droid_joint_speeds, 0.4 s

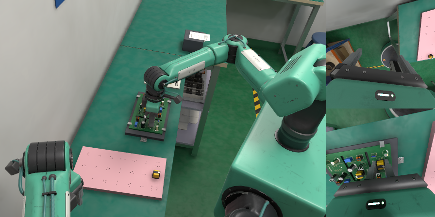R joints 87 47 -94 113 -94 85 -136, 524 -199 45, -1 -1 -100, -38 92 0, 24. L joints 109 75 -90 122 104 -103 49, 440 376 223, 0 0 -100, 0 -100 0, 110. Torso joints 544. Camera 109 632 915, 31 -69 -65, -86 -49 11

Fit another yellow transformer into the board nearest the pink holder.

[-0.02, 0.00, -0.01, 0.00, -0.02, -0.02, 0.00, 1.00, 0.00, 0.00, 0.00, 0.00, 0.00, 0.00, 0.00, 0.00, 0.000]
